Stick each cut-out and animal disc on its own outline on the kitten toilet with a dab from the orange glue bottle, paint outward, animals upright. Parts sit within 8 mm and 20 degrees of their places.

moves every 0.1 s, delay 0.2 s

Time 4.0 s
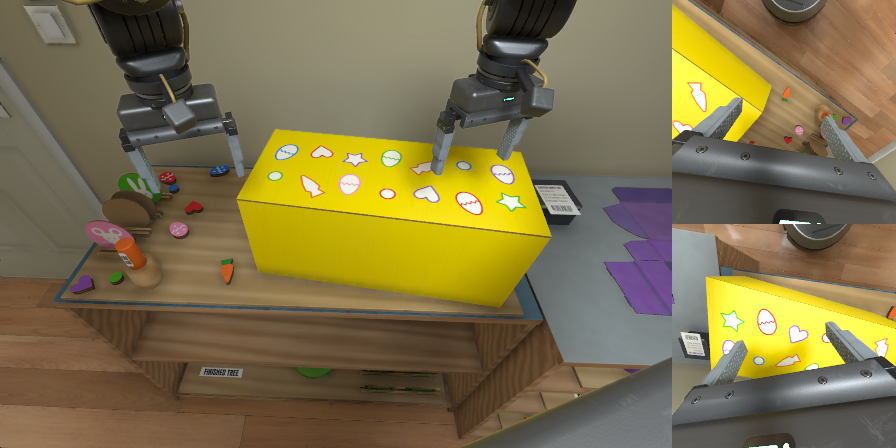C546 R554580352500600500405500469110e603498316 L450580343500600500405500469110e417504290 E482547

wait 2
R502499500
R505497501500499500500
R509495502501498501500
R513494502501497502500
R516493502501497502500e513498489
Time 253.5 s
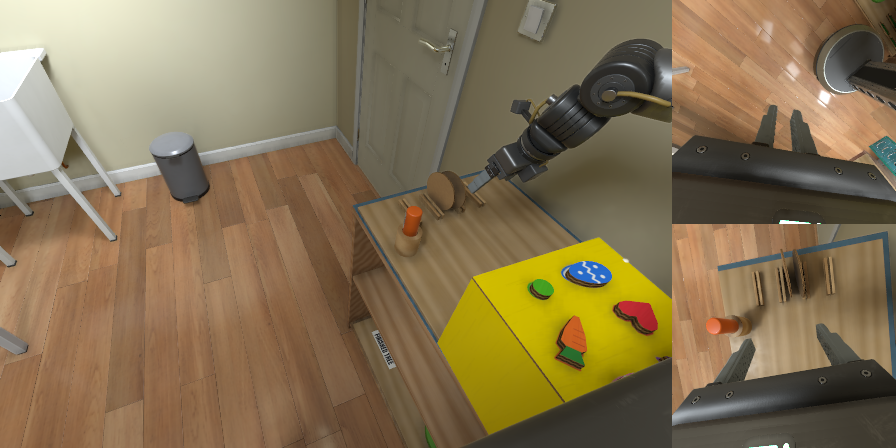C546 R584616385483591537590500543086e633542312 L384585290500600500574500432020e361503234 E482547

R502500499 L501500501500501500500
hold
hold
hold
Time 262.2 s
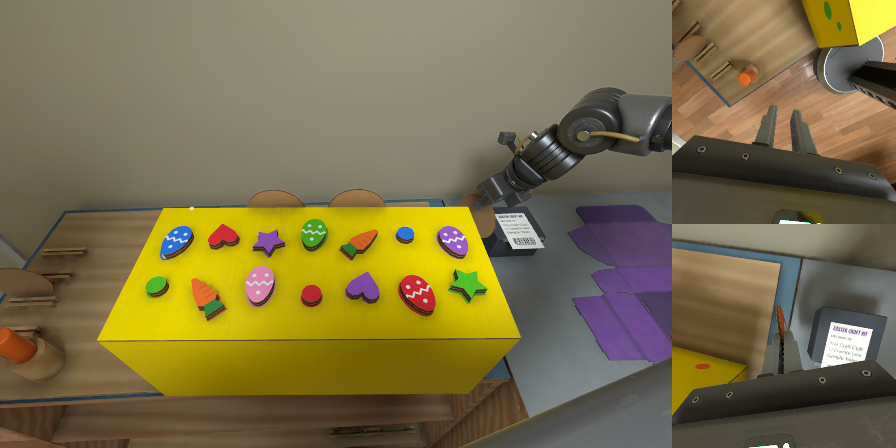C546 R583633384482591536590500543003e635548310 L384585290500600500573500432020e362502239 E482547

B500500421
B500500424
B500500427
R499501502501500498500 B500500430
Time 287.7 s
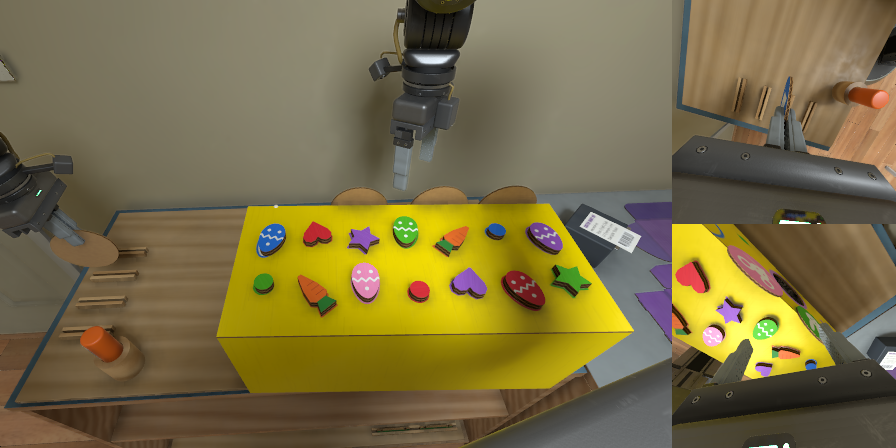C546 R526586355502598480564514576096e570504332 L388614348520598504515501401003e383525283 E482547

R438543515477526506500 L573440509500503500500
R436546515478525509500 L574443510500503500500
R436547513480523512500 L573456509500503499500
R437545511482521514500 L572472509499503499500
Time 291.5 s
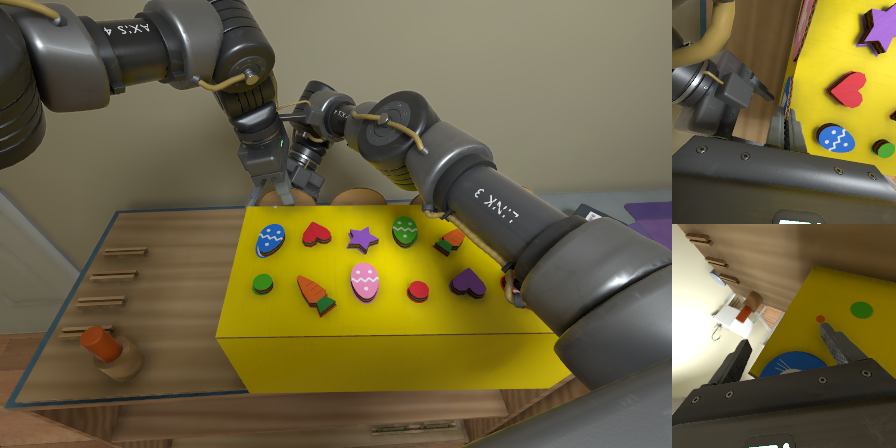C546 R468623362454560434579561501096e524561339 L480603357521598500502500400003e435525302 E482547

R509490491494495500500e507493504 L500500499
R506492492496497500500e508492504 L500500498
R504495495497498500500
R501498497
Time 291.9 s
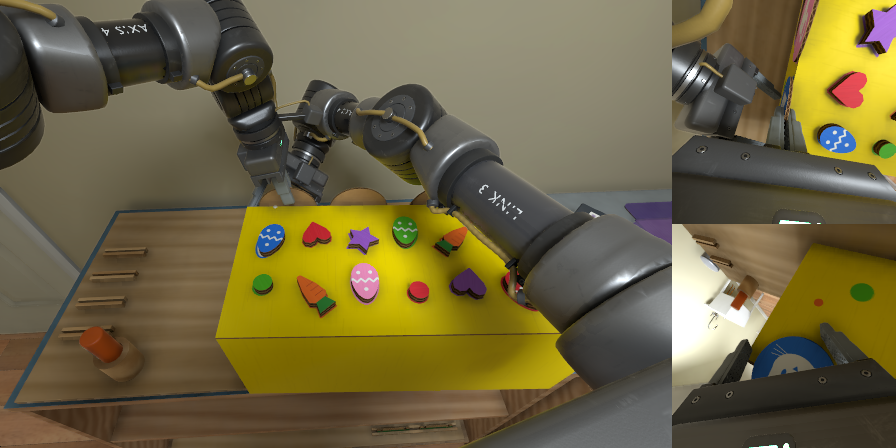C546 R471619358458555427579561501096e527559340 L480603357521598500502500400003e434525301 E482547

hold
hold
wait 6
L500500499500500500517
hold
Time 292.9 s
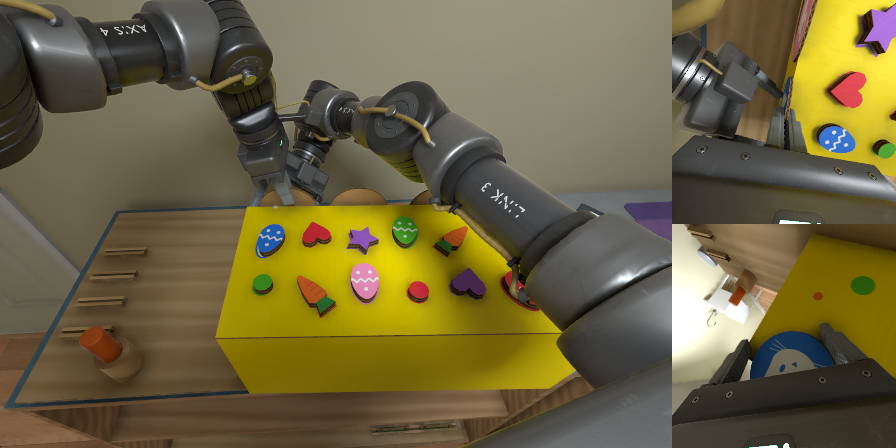C546 R471619358459554426579562501096e526559340 L480603357521598501502500400003e434525301 E482547

hold
L500500500
hold
hold
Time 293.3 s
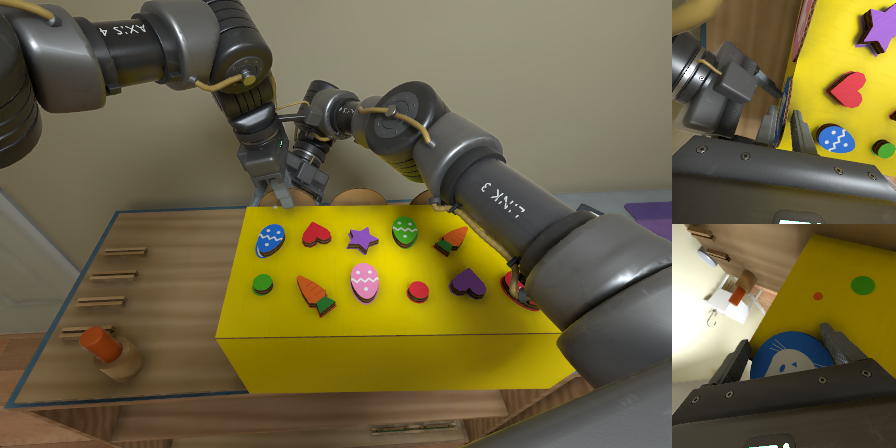C546 R471619358459554426579562501096e526559340 L480603357521598501502500400020e434525301 E482547

R496505505503503500500 L500493500
R492510511506505500500 L500485499
R490513513508506500500 L500475497500501501500
R490511513508506500500 L499471491500503502500
R494503509 L496478473500509503500
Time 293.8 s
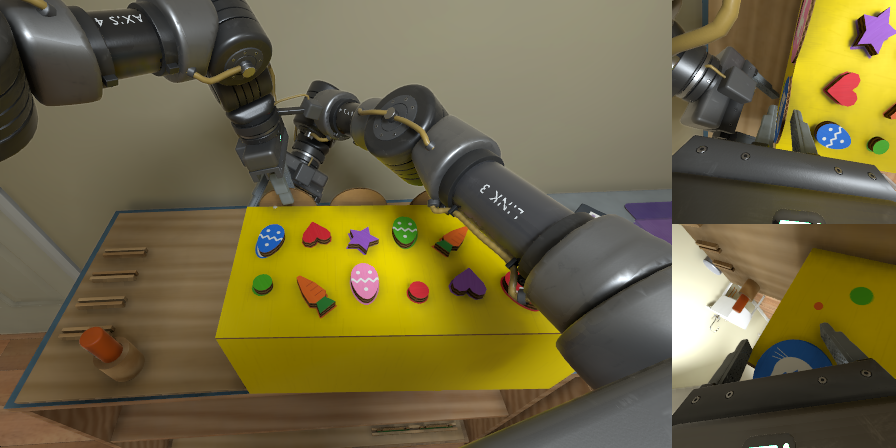C546 R469622361455558432579562501096e526560339 L480598356521598500501500400020e435521300 E482547

R498492506 L492490453500514505500
R499476505501501499500 L489498438501519507500
R499463506502501498500 L488500431502521508500
R506454505505503495500e508457503 L488500427502523509500
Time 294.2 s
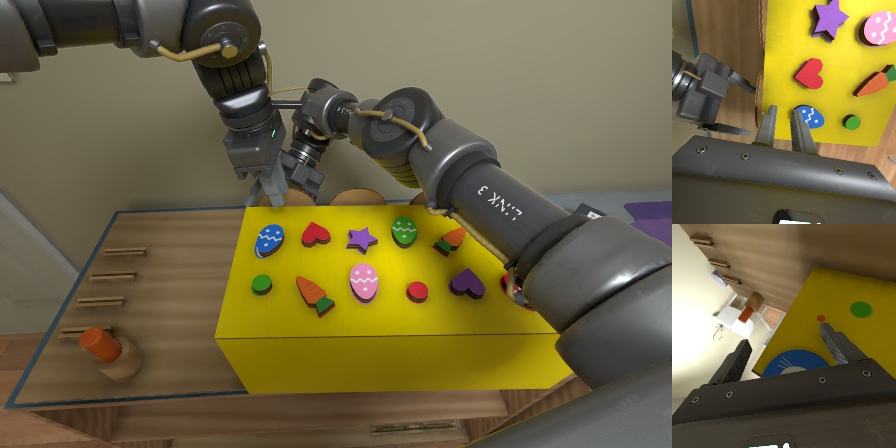C546 R467620364453561436579561501096e525558339 L477593340514599498483501401020e425512295 E482547

R515451502507505492500 L489500426502523509500
R532451496509508490500 L489499427503523509500
R548452490510510488500 L489500428503523508500
R560453487510513487500e596466509 L490502432504522507500
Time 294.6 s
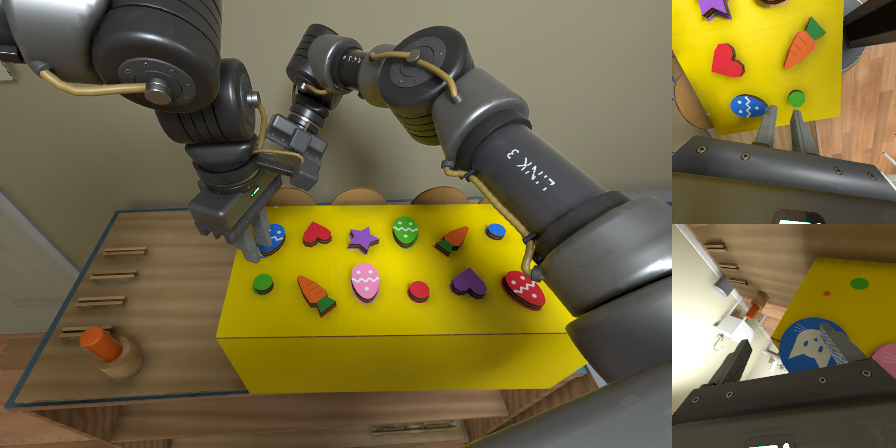C546 R473601366455571446585553500096e534539341 L473592311502600501453501412020e417504289 E482547

R564456487511516487500e600467498 L492504439504520507500
R565468487510519486500e591465486 L495507455502514505500
R565480485510520486500e578463477 L496509472501509503500
R564492485509521485500e565471474 L497508487
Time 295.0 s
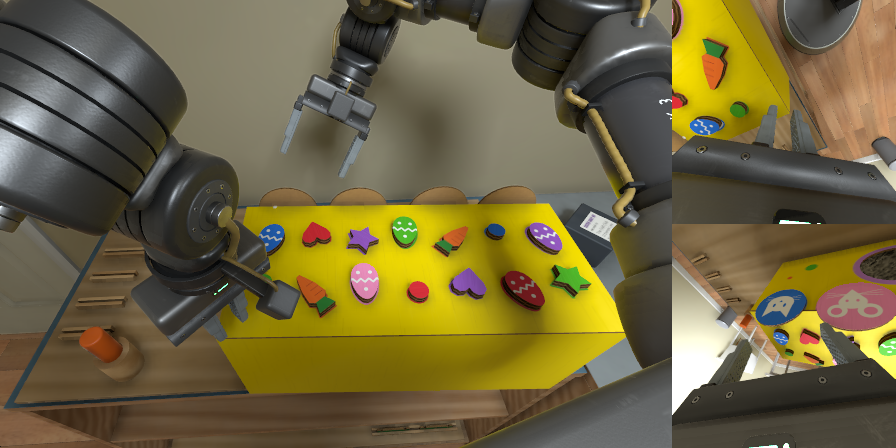C546 R497584360460586467592538487096e572524341 L468594288493599507431501427020e417498285 E482547

R563499486508520485500e552475473
R565502486506519484500e543474471
R566502485506518483500e535473470
R566501483505517483500e529477471
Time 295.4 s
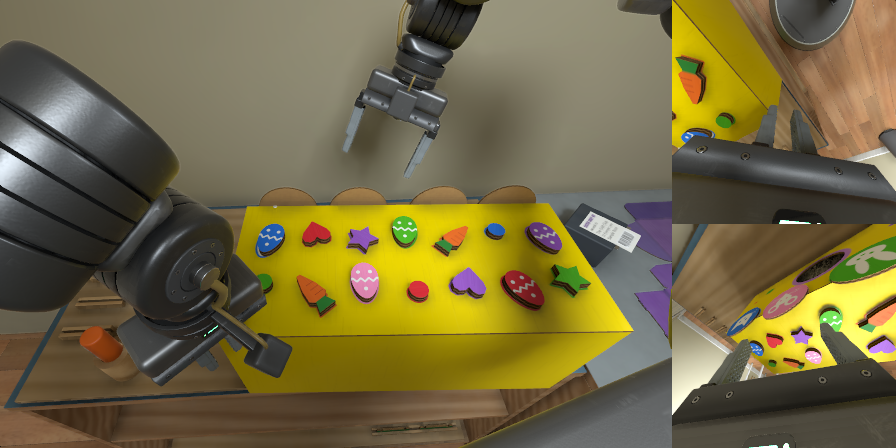C546 R524582354473596488591521464096e596513329 L468596284493599508429500430020e419498285 E482547

R565500483505516483500e525480472
R557500486503512485500e519483476
R547501489502508488500e515489482
R528505493501504493500e509497491
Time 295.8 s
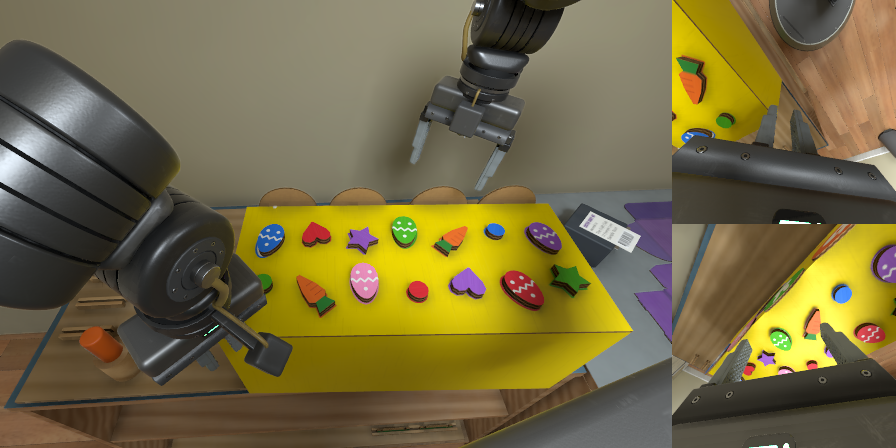C546 R550583348493600499584505445096e608505318 L468596284493599508429500430020e419498286 E482547

R513508497
R503507499
hold
R499500500
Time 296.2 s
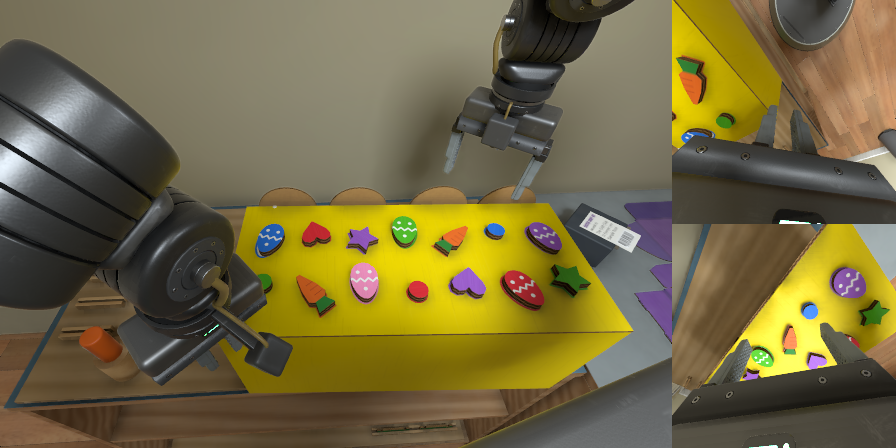C546 R558585346499600500582501442096e611505315 L468596284493599508429500430020e419498285 E482547

hold
hold
R501500500 B500500499
B500500491
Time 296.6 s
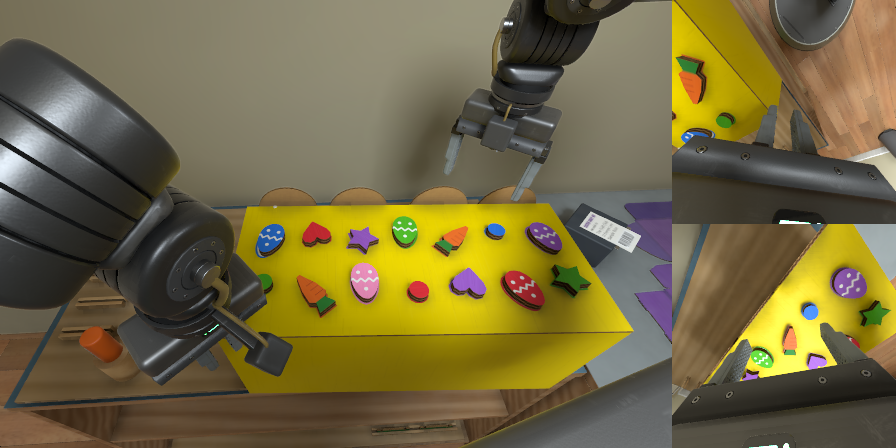C546 R558585346499600500582501443096e611505316 L468596284493599508429500430020e419498286 E482547

B500500479
R501500499 B500500466
L502500500500501500500 B500500455
B500500445
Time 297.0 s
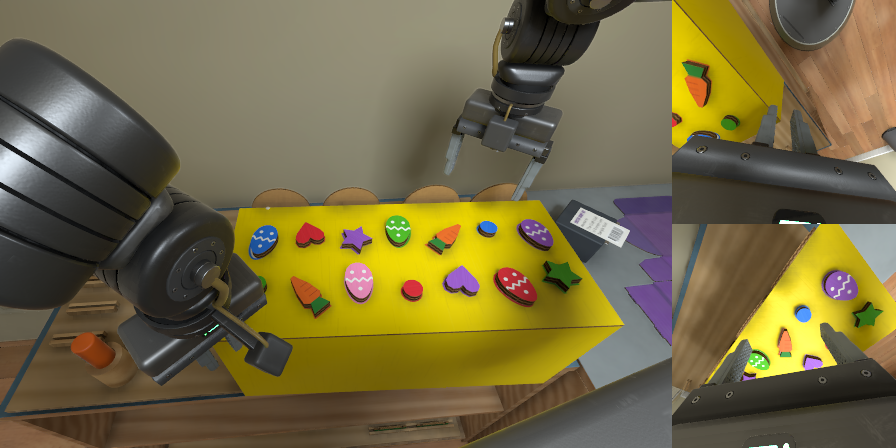C546 R558585346500600500582500443096e611505316 L468596284493599508429500430020e419498285 E482547

R502500499 B500500436
L501499500 B500500430
B500500424
B500500420
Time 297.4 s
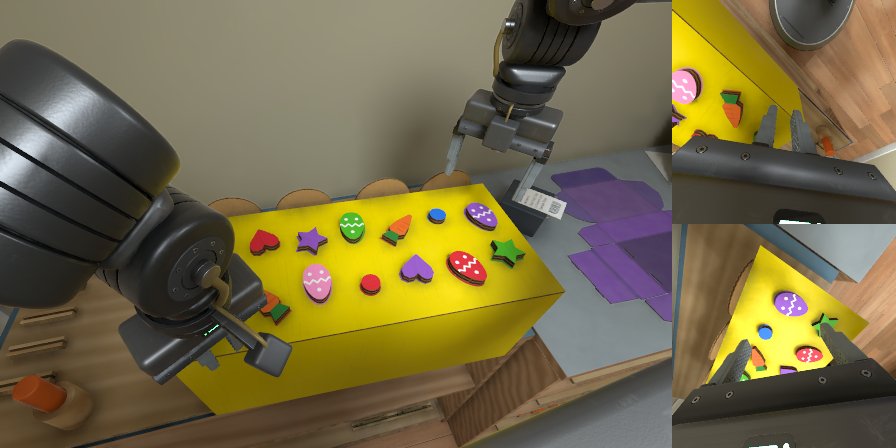C546 R558585346500600500582500443096e611505315 L468596284493599508428500430020e419498285 E482547

B500500418
B500500418
B500500421
B500500424
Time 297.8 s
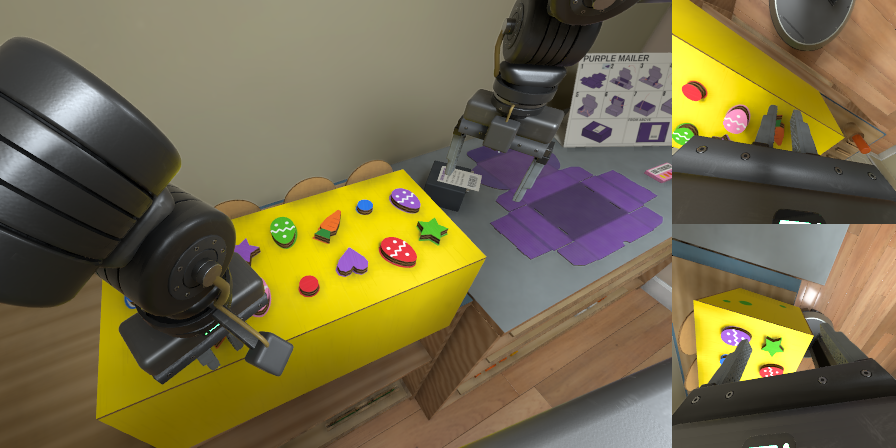C546 R558585346499600500582501443096e611505315 L468596284493599508428500430020e419498285 E482547

B500500430
B500500437
B500500446
B500500456
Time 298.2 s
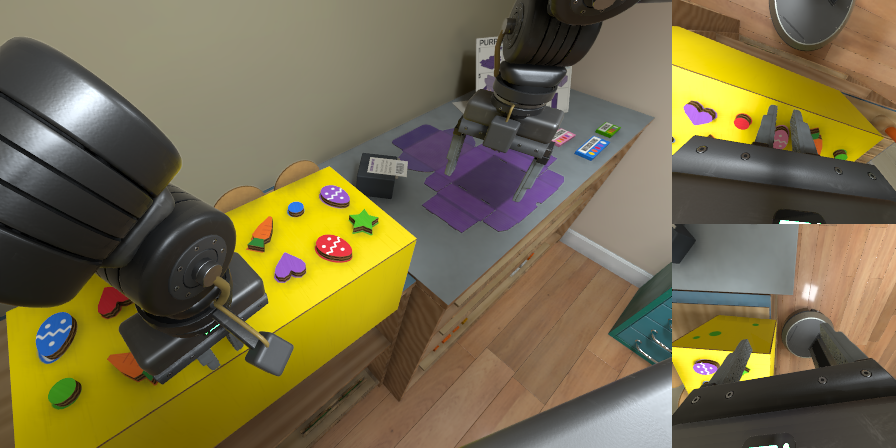C546 R558585346499600500582501443096e611505315 L468596284493599508428500430020e419498286 E482547

R498499500 B500500467
L498500499 B500500478
hold
R498500500
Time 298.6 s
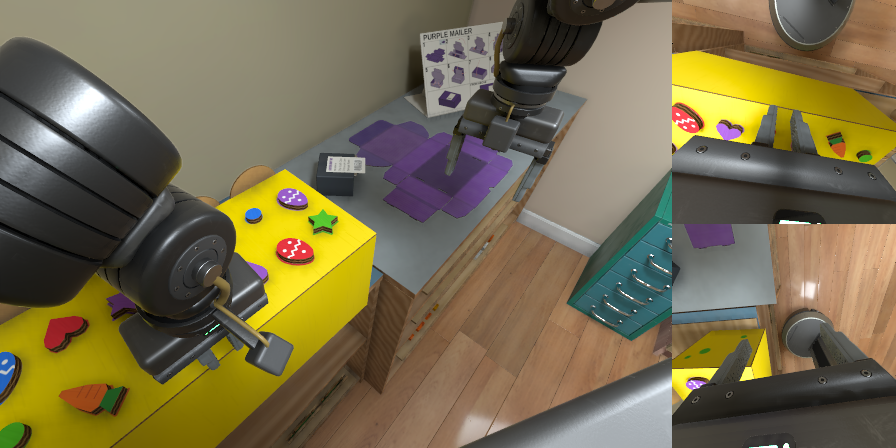C546 R558585346499600500582501443096e611505315 L468596284493599508428500430020e418498285 E482547

hold
hold
hold
hold
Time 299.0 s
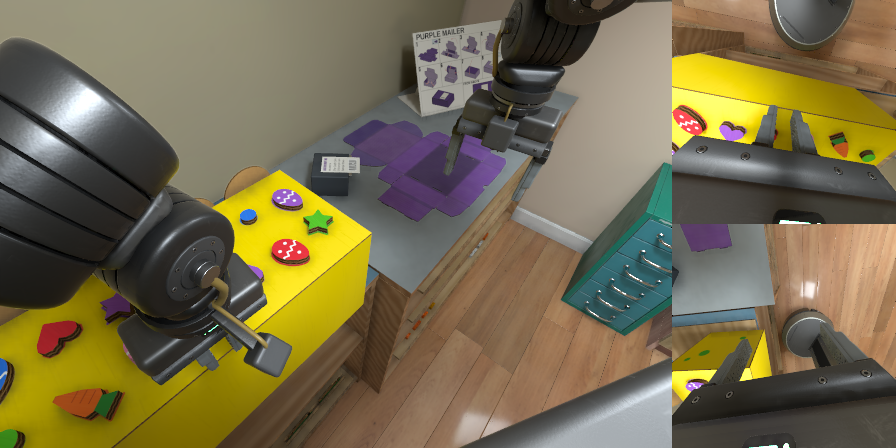C546 R558585346500600500582501443096e611505315 L468596284493599508428500430020e419498285 E482547

L501505500500500500540
L501513500500500500540
L501529500500500500540
L500544501500500500540
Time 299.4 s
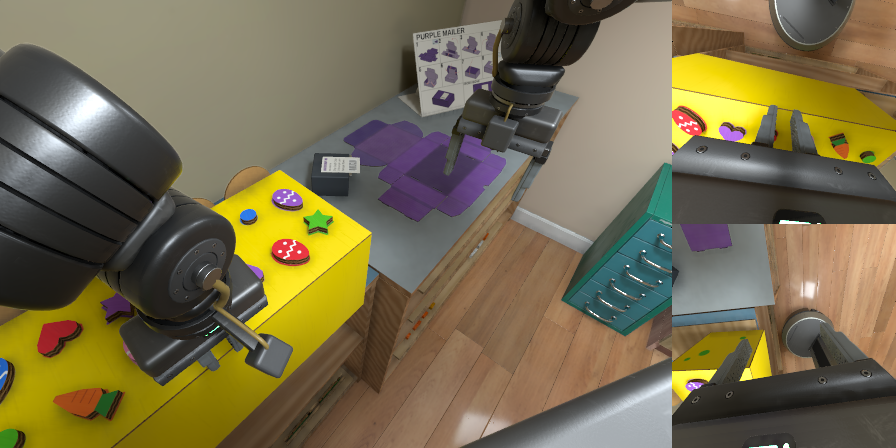C546 R558585346499600500582501443096e611505316 L469598284493599508428500430033e419500287 E482547

L500553500500500500540
L500551500500500500540e516543524
L500537499500500500534
L500521499
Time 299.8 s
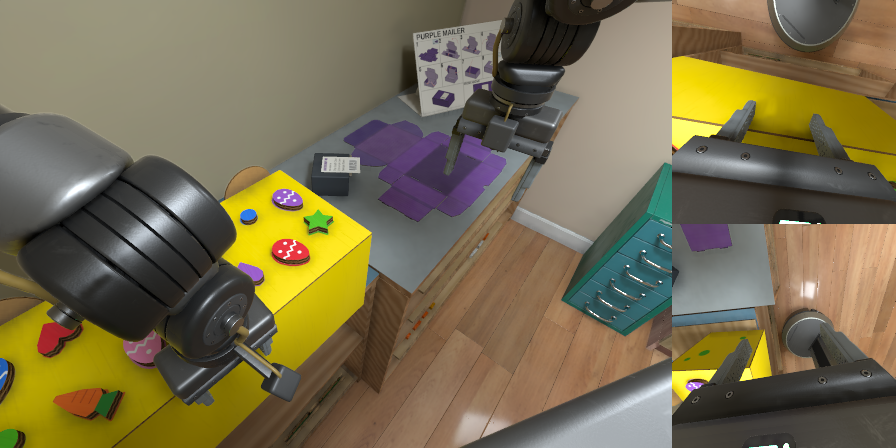C546 R558585346500600500582501443096e611505315 L469618284493599507428500430090e425516297 E482547

L500508499
hold
hold
hold
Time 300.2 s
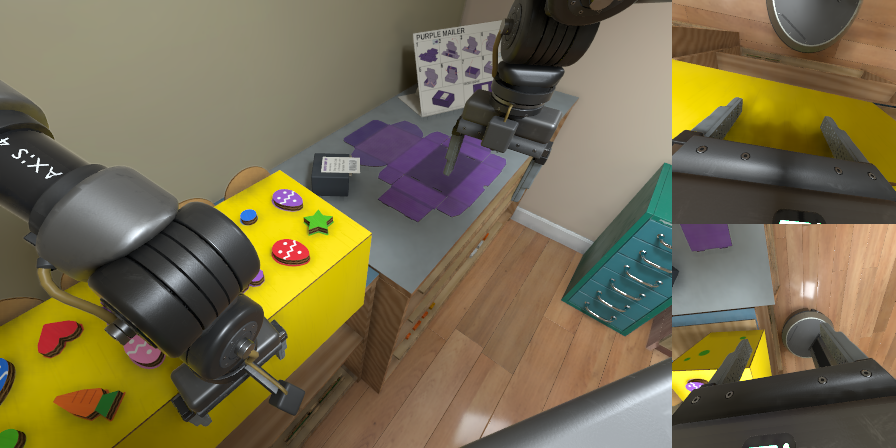C546 R558585346499600500582501443096e611505316 L469623284493599507428500430110e427521300 E482547

L499500502
L496500504
L492500508
L488500512
L486500514
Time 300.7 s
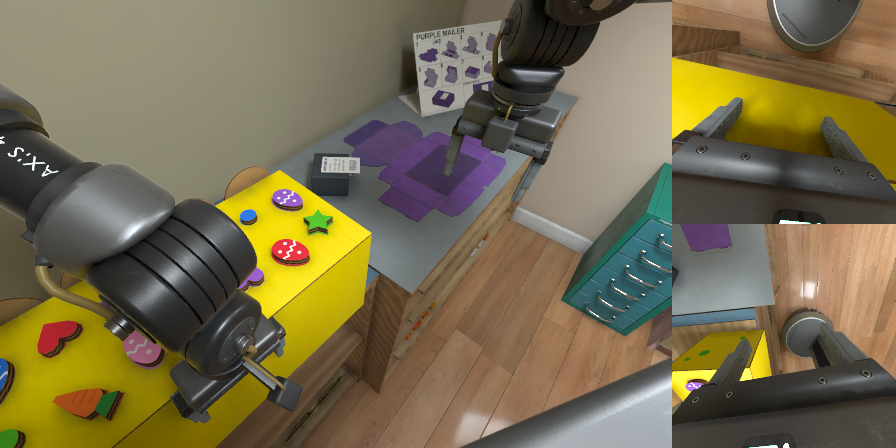C546 R558585346499600500582501443096e611505316 L467623286493599507428500430110e424521299 E482547

L481500519501501501500
L479500521
L479501521
L480500520
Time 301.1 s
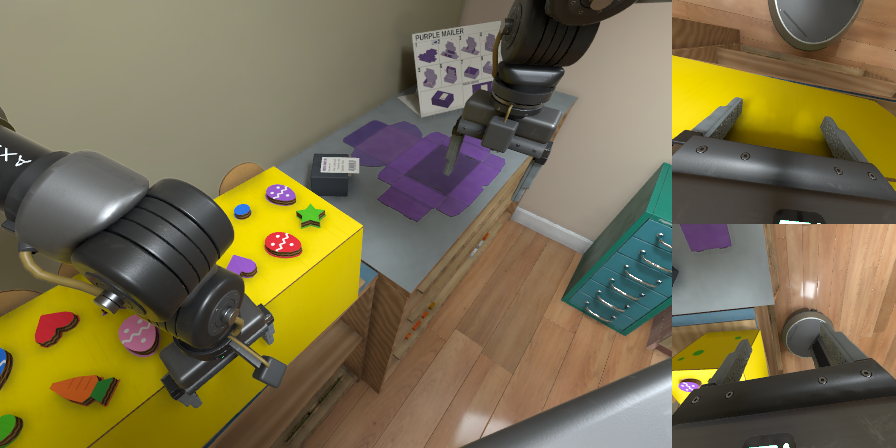C546 R558585346499600501582501443096e610505316 L462623292494600506429500429110e415523299 E482547

L482500518
L486500514
L490501510
hold
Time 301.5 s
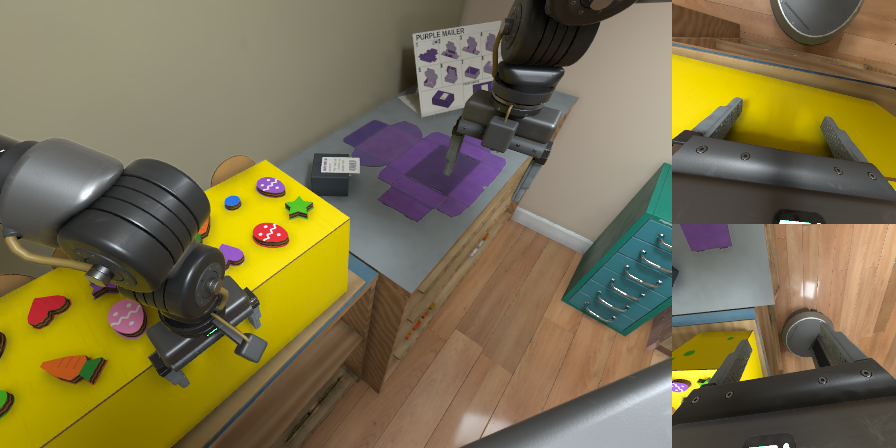C546 R558585346499600500582501443096e610505316 L457623297494600506429500429110e409523297 E482547

L494500505
hold
hold
hold
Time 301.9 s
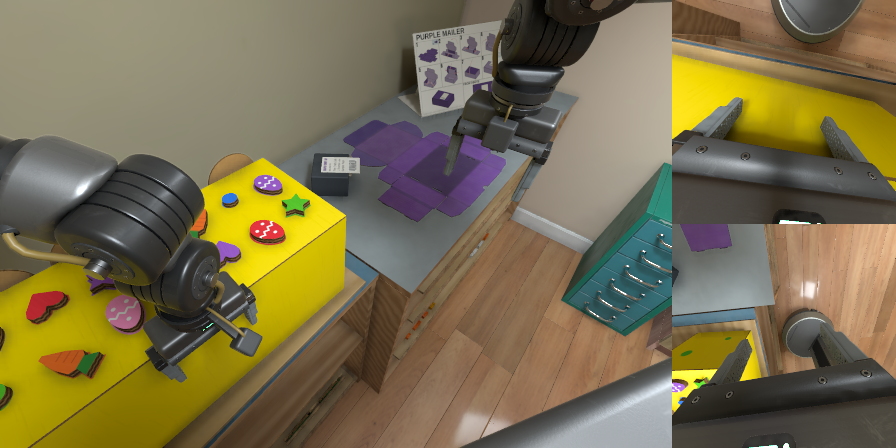C546 R558585346499600500582501443096e611505316 L456623298494600507429500430110e408523296 E482547

L500500499
L503499496
L504491496
L502478498e502477491
L497460500500499500500
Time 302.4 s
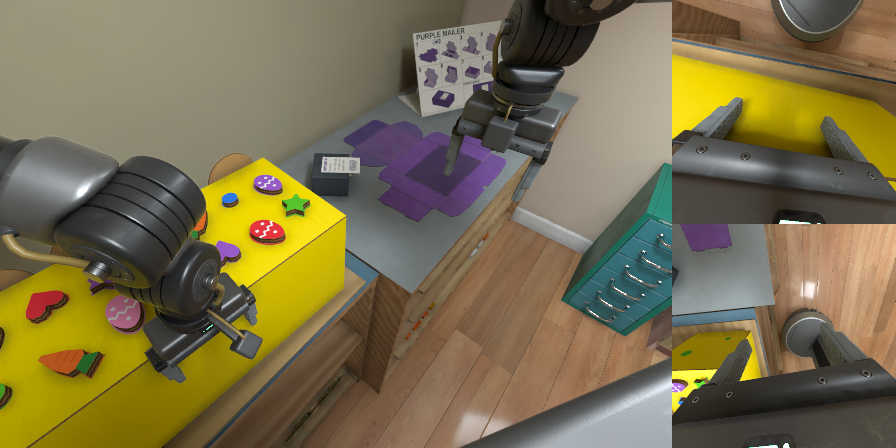C546 R558585346500600500582501443096e611505315 L457623297493599507428500430110e410522296 E482547

L489447501499497499500
L472444504497492496500
L458452507495488494500
L460472507495488495500
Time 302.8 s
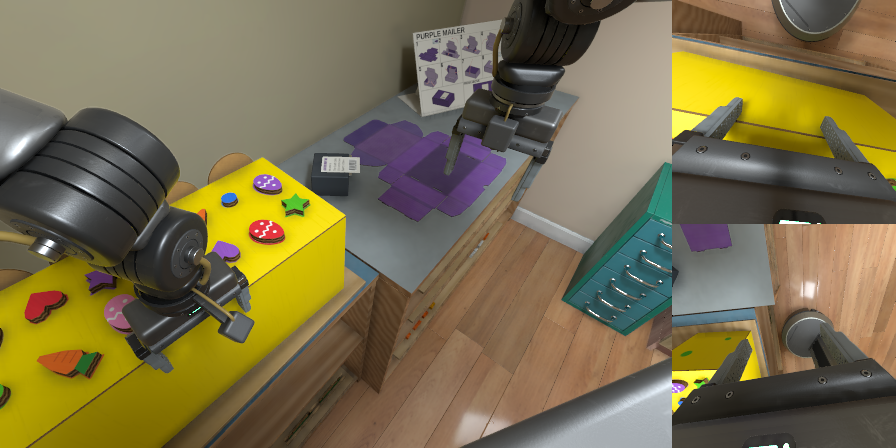C546 R558585346499600500582501443096e610505316 L454605297494600506430500429110e401507285 E482547

L473492505496492496500
L488502503498496499500
hold
hold
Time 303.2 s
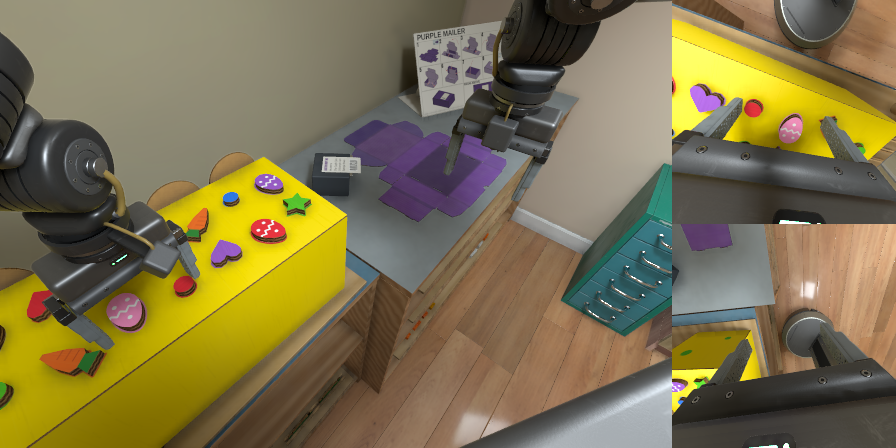C546 R558585346500600500582500443096e612505316 L441596300501600500441500419110e388506276 E482547

hold
hold
hold
hold
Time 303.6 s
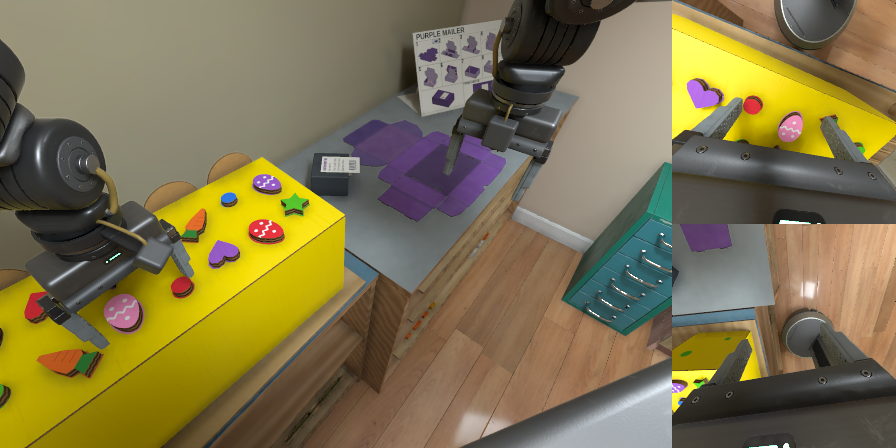C546 R558585346499600500582501443096e611505316 L441596300500600500441500419110e387506276 E482547

hold
L500500500
hold
hold
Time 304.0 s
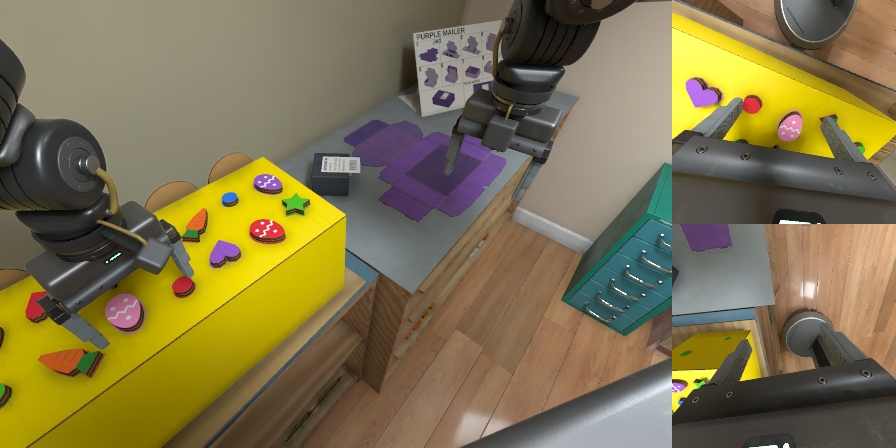C546 R558585346499600500582501443096e611505315 L441596300500600500441500419110e387506276 E482547

hold
hold
B500500498
B500500491
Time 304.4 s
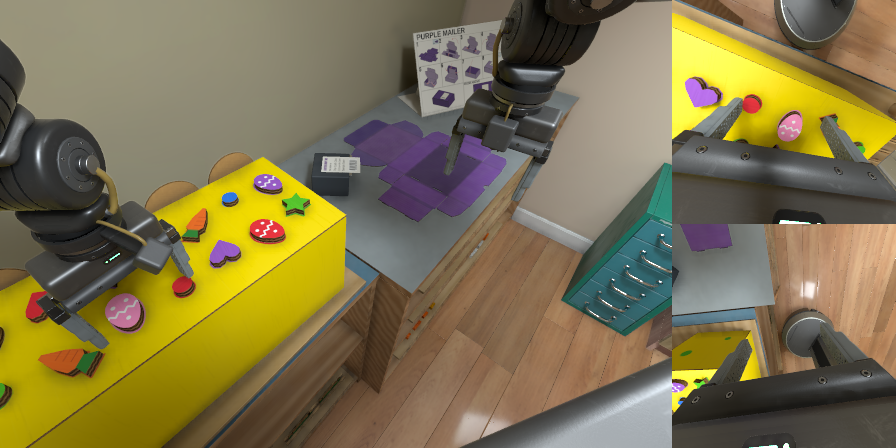C546 R558585346500600500582501443096e611505316 L440596300500600500441500419110e387506276 E482547

B500500482
B500500472
R502500500 B500500463
L502499500 B500500453
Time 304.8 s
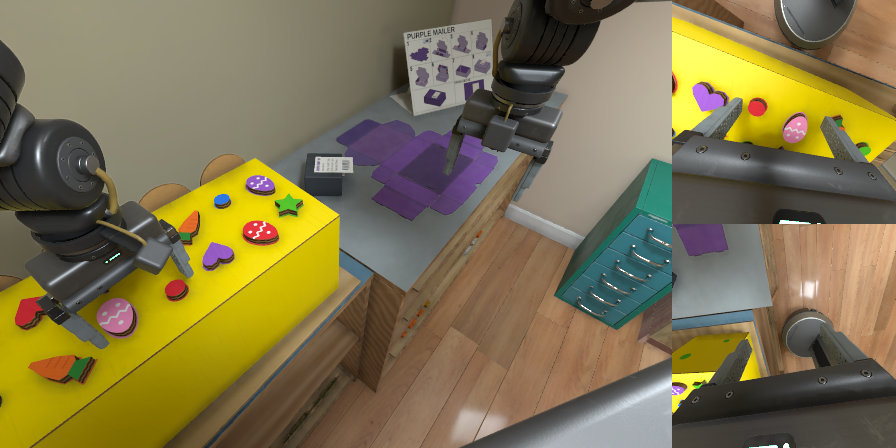C546 R558585346500600500582500443096e611505316 L441596300500600500441500419110e387507276 E482547

R502500499 B500500445
L501500500 B500500438
L501500500 B500500432
B500500427
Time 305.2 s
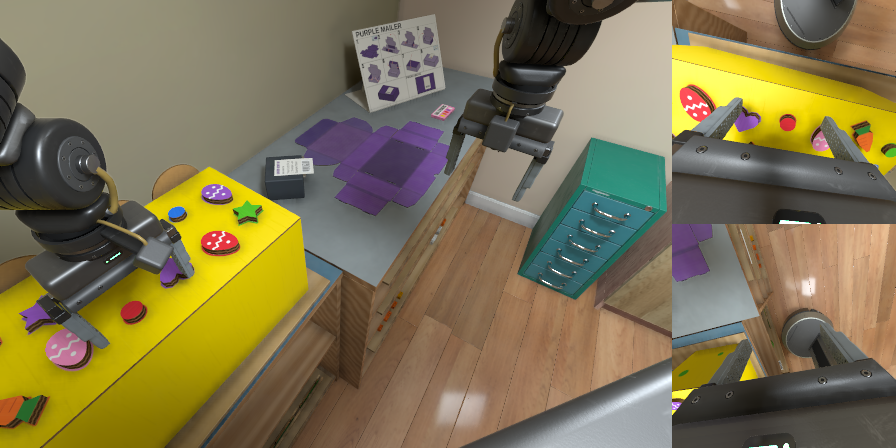C546 R558585346500600500582500443096e611505315 L441596300500600500441500419110e387506276 E482547

B500500422
B500500419
R501500499 B500500415
B500500414
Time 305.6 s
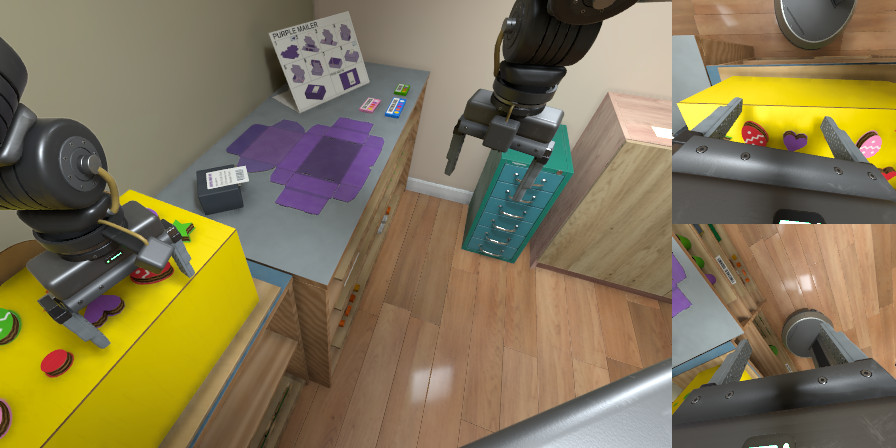C546 R558585346499600500582501443096e611505315 L441596300500600500441500419110e387506276 E482547

B500500415
B500500417
L500500500 B500500418
B500500421
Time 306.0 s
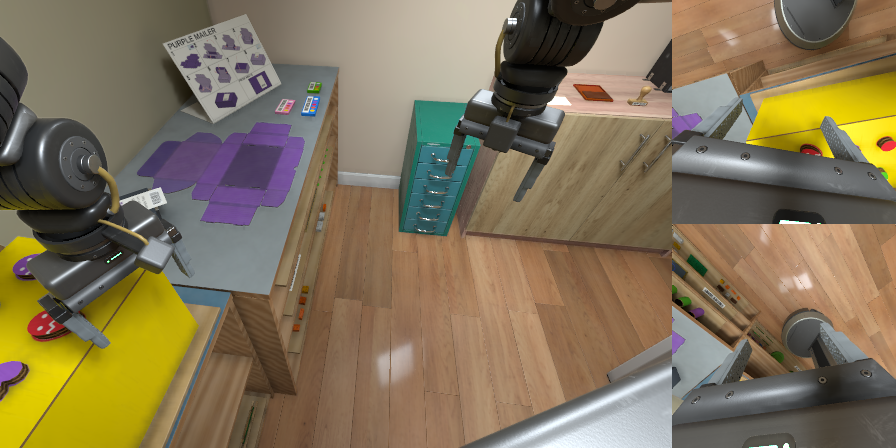C546 R558585346499600500582501443096e611505315 L441596300499600500441500419110e387506276 E482547

B500500427
B500500433
R499499500 L499500499 B500500438
B500500446
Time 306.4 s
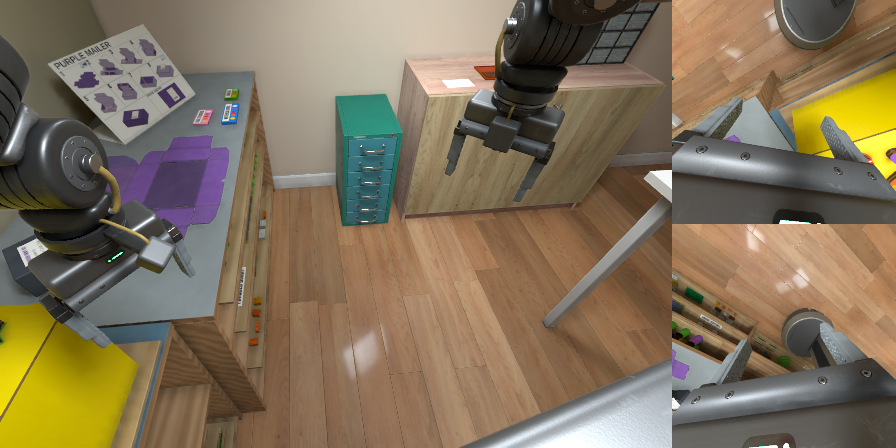C546 R558585346499600500582501443096e611505315 L441596300499600500441500419110e387506276 E482547

L499500499 B500500455
R498500500 B500500463
B500500472
L498500499 B500500482
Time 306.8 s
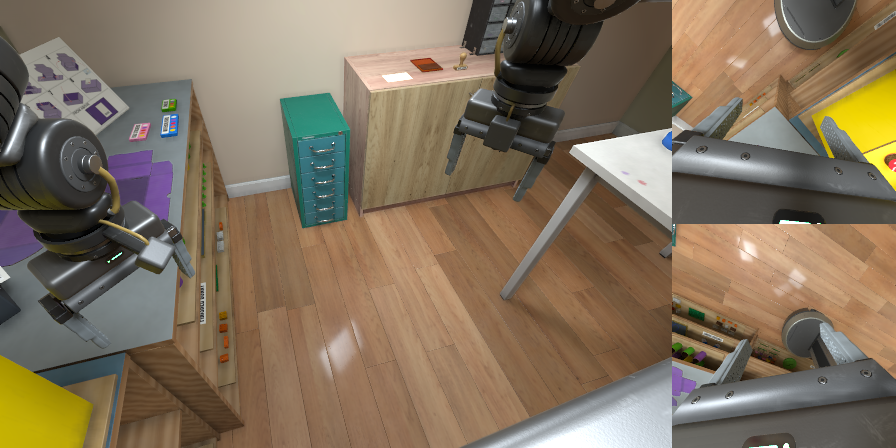C546 R558585346499600500582501443096e611505315 L441596300499600500441500419110e387507276 E482547

B500500492
R498499500 B505500498
B516500500
B530500500
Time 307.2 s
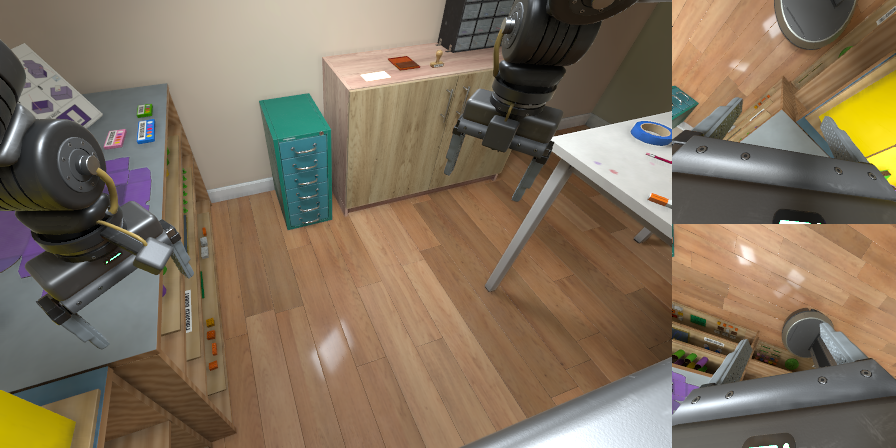C546 R558585346499600500582501443096e611505316 L440596300499600500441500419110e387507277 E482547

B543500500
B553500500
B561500500
B565500500
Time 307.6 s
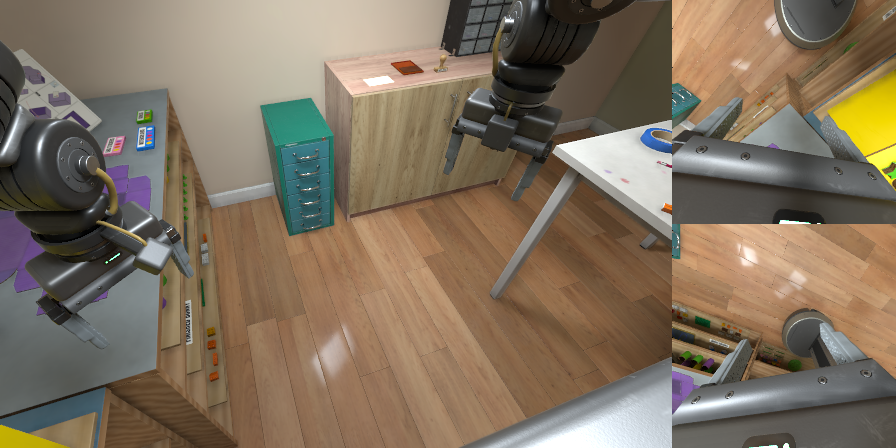C546 R558585346499600501582501443096e611505316 L440596300499600500441500419110e387507277 E482547

B566500500
B563500500
B556500500
B547500500
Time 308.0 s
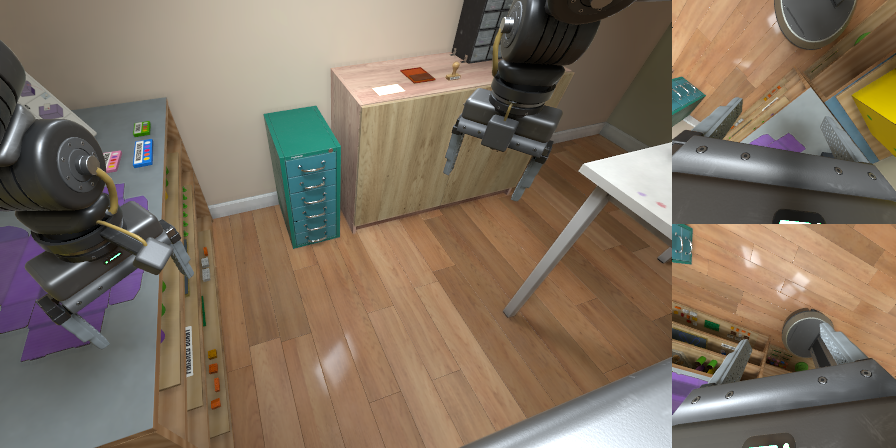C546 R558585346500600500582501443096e611505315 L441596300500600500441500419110e387506276 E482547

B536500500
B522500500
hold
L501498496
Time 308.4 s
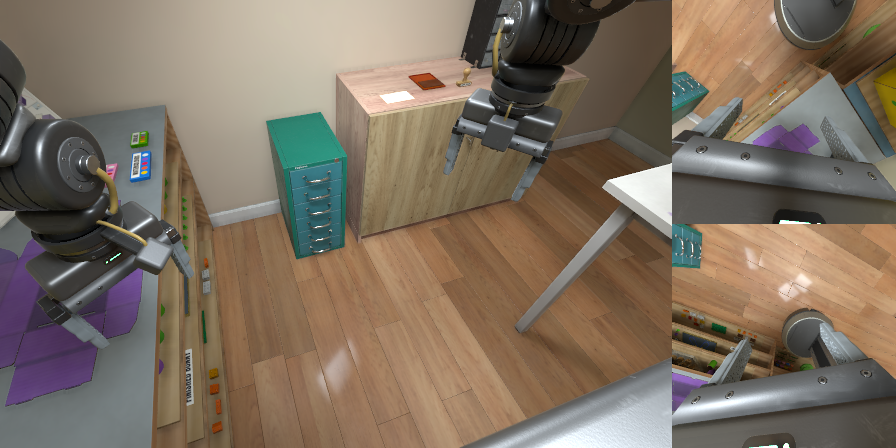C547 R558585346500600500582500443096e611505314 L441596299500600500441500419110e388506275 E482547

hold
hold
hold
L498501502500499500460
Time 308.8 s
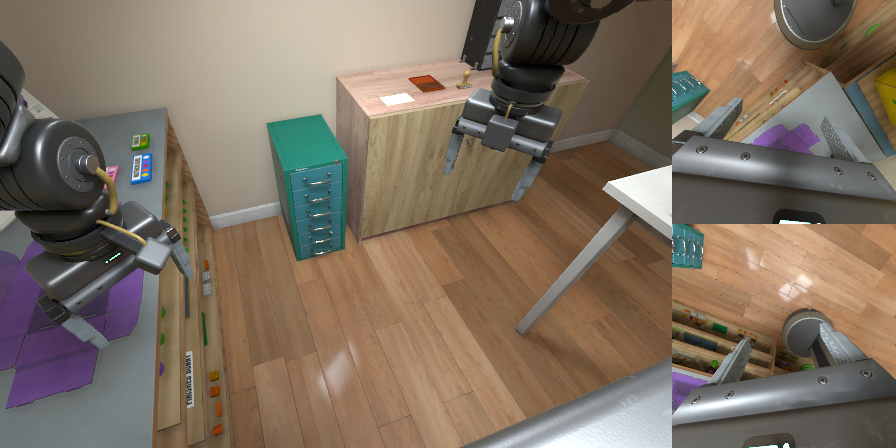C546 R558585346499600501582501443096e610505316 L440596300499600500441500419110e387507277 E482547

L496500501500496500460
L490499500500489500460
L477499502500475500460
L464500505500462500460e478499480
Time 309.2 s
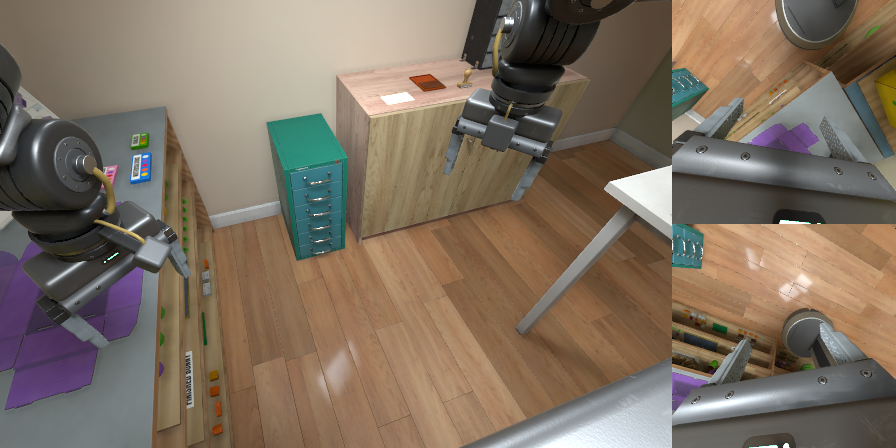C546 R558585346499600500582501443096e611505316 L439596300499600500447500415093e386507275 E482547

L455501507500453500460e477496475
L453500507500450500460e476500475
L452500506500448500460e474507477
L453500505500448500465e477507478
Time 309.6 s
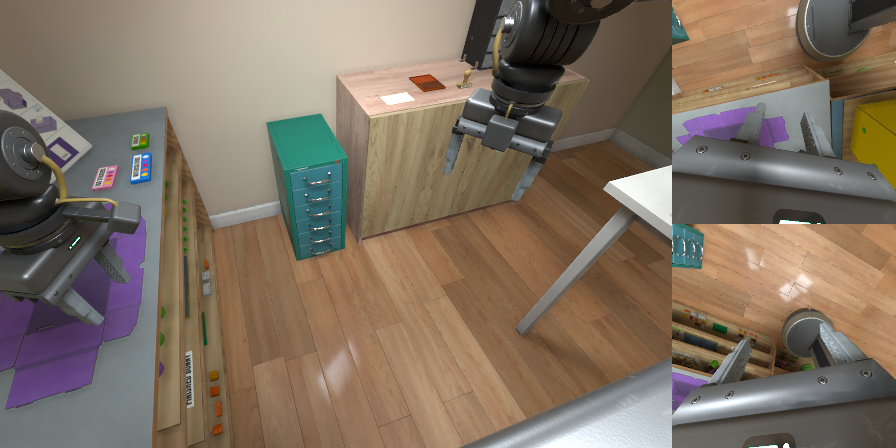C546 R558585346499600500582501443096e611505315 L422596302500600500505500400035e376507266 E482547

L453500505500449501500e483500478
L453500505500449501500e485500479
L454499504500449501500e485505482
L455500503500448501500e484509484
